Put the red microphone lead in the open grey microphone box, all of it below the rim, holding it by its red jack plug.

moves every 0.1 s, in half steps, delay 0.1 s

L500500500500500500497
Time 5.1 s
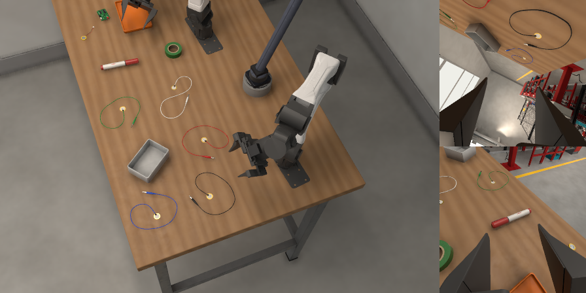C561 R431831559465547419408467521075 L518822417421560487537530412075

L496498501497502500500
L488494507492506499490
L479498519488512494500
L468510537486520488489
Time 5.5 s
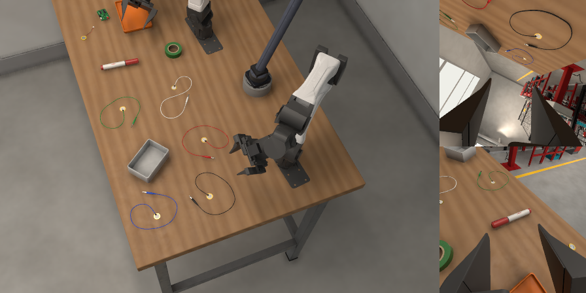C561 R431831559465547419408467521075 L517822419421560489534529410064

L460524550484526482500
L459538559483530478490
L462552559481530475500
L464564555477530473490
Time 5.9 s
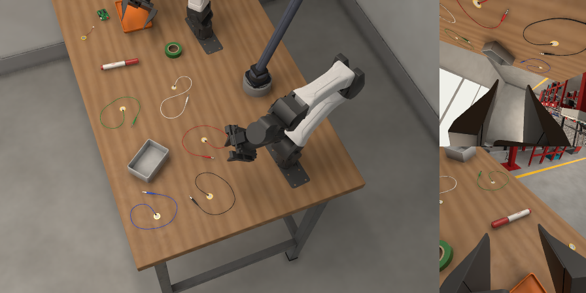C561 R431831559465547419408467521075 L511825430425566502515520403043

L465574547474532472500
L466582538472532473500
L470586530470532477500
L471586525473532481500
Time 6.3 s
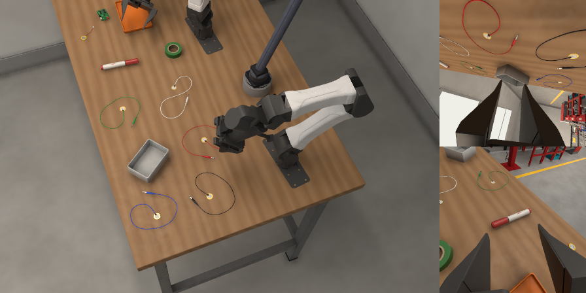C561 R431831559465547419408467521075 L508835439436576509497510401033

L475580519476528485500
L476564511478524491500
L478542504483518498500
L482524499
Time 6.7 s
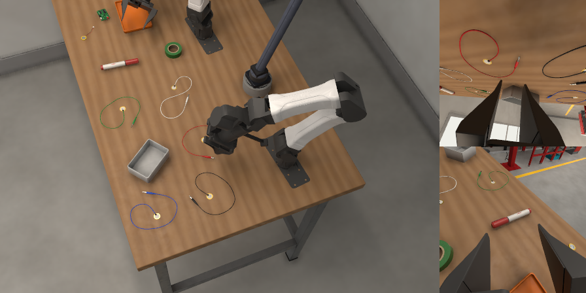C561 R431831559465547419408467521075 L506845443445583510486503401033

hold
L492508496
hold
L496520498497502500500
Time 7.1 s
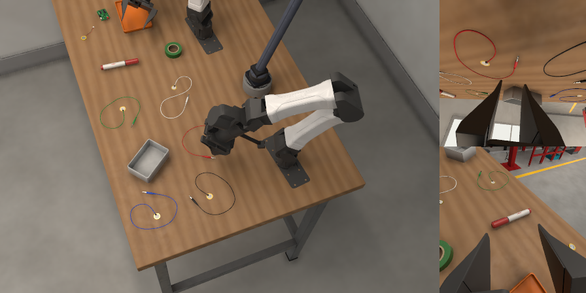C561 R431831559465547419408467521075 L504845442443582509484500401033

L492534499499498498500
L484548499499496498500
L474558499499494498500
L470556500
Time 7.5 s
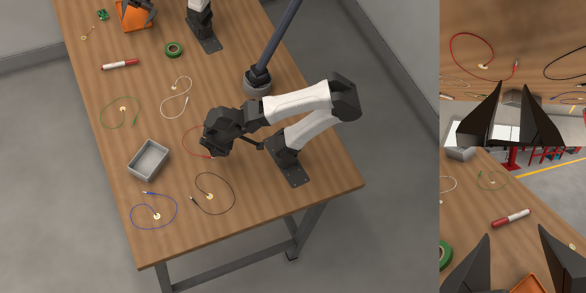C561 R431831559465547419408467521075 L503850442445583509485500401033

L467546500
L470536500
L476526501499496508500
L481522502
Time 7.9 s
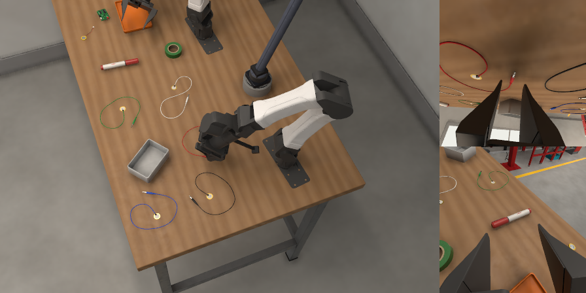C561 R431831559465547419408467521075 L500855442445583508486500401033

L487520503
L491520502
L496520501
L498520501
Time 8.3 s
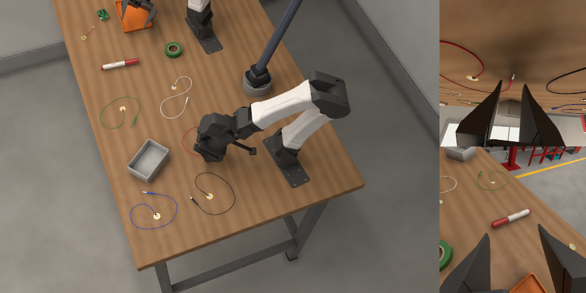C561 R431831559465547419408467521075 L498857442443582507486499401033

L501520502
L503520500
hold
L504516502500498500468
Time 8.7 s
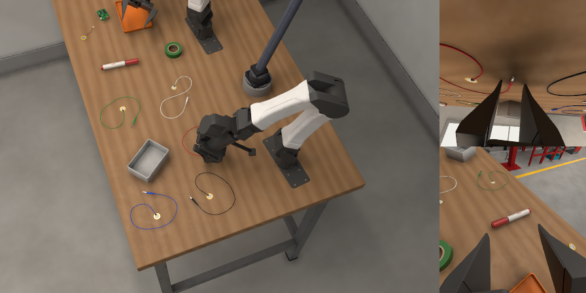C561 R431831559465547419408467521075 L498858442443582507486499401033

hold
L503516500
hold
hold
